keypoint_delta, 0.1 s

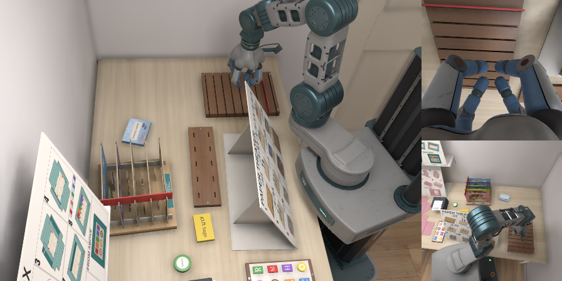R 186 1090 1061, 0 100 1, -60 1 -80, 22, tips 0 -20 157, 20 0 157, 0 20 158, -20 0 157. Base. Camera 2017, 6 80 59, 100 -7 0

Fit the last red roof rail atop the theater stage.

R540512526497499503500501512t500500500i500500500m500500500r500500500 B500500500
